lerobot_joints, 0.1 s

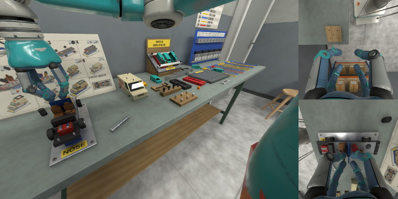R joints 80 20 -65 75 80 -94 120, 487 -20 123, 0 1 -100, 63 -78 -1, 19, tips 0 -16 123, 17 0 123, 0 16 123, -17 0 123. L joints 116 81 -105 127 -69 74 -80, 353 279 239, 0 0 -100, -78 -62 0, 44, tips 0 29 123, 29 0 123, 0 -28 123, -29 0 123. Torso joints 486. Base. Head -41 32. Camera 145 -58 251, 64 -55 -53, -65 -76 0
{"right_j1.pos": 80.4, "right_j2.pos": 19.8, "right_j3.pos": -65.5, "right_j4.pos": 74.6, "right_j5.pos": 79.5, "right_j6.pos": -93.6, "right_j7.pos": 119.5, "right_grip.pos": 15, "right_thumb_x.pos": 0.0, "right_thumb_y.pos": -16.1, "right_thumb_z.pos": 123.0, "right_index_x.pos": 16.5, "right_index_y.pos": 0.0, "right_index_z.pos": 122.9, "right_middle_x.pos": 0.0, "right_middle_y.pos": 16.2, "right_middle_z.pos": 123.0, "right_ring_x.pos": -16.6, "right_ring_y.pos": 0.0, "right_ring_z.pos": 123.3, "left_j1.pos": 116.5, "left_j2.pos": 81.0, "left_j3.pos": -105.5, "left_j4.pos": 127.4, "left_j5.pos": -68.5, "left_j6.pos": 74.4, "left_j7.pos": -80.2, "left_grip.pos": 35, "left_thumb_x.pos": 0.0, "left_thumb_y.pos": 28.8, "left_thumb_z.pos": 123.1, "left_index_x.pos": 28.8, "left_index_y.pos": 0.0, "left_index_z.pos": 123.0, "left_middle_x.pos": 0.0, "left_middle_y.pos": -28.4, "left_middle_z.pos": 123.0, "left_ring_x.pos": -28.7, "left_ring_y.pos": 0.0, "left_ring_z.pos": 123.2, "t1.pos": 485.7, "forward.pos": 0.0, "left.pos": 0.0, "turn_left.pos": 0.0, "pan.pos": -40.5, "tilt.pos": 31.9}

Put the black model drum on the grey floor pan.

{"right_j1.pos": 81.0, "right_j2.pos": 20.8, "right_j3.pos": -64.7, "right_j4.pos": 76.0, "right_j5.pos": 80.3, "right_j6.pos": -94.7, "right_j7.pos": 120.1, "right_grip.pos": 15, "right_thumb_x.pos": 0.0, "right_thumb_y.pos": -15.9, "right_thumb_z.pos": 123.6, "right_index_x.pos": 15.6, "right_index_y.pos": 0.0, "right_index_z.pos": 123.0, "right_middle_x.pos": 0.0, "right_middle_y.pos": 17.2, "right_middle_z.pos": 123.1, "right_ring_x.pos": -15.5, "right_ring_y.pos": 0.0, "right_ring_z.pos": 123.3, "left_j1.pos": 116.5, "left_j2.pos": 81.0, "left_j3.pos": -105.5, "left_j4.pos": 127.5, "left_j5.pos": -68.5, "left_j6.pos": 74.4, "left_j7.pos": -80.2, "left_grip.pos": 35, "left_thumb_x.pos": 0.0, "left_thumb_y.pos": 28.9, "left_thumb_z.pos": 123.1, "left_index_x.pos": 29.2, "left_index_y.pos": 0.0, "left_index_z.pos": 123.4, "left_middle_x.pos": 0.0, "left_middle_y.pos": -29.4, "left_middle_z.pos": 123.5, "left_ring_x.pos": -29.2, "left_ring_y.pos": 0.0, "left_ring_z.pos": 123.4, "t1.pos": 485.7, "forward.pos": 0.0, "left.pos": 0.0, "turn_left.pos": 0.0, "pan.pos": -40.5, "tilt.pos": 31.9}
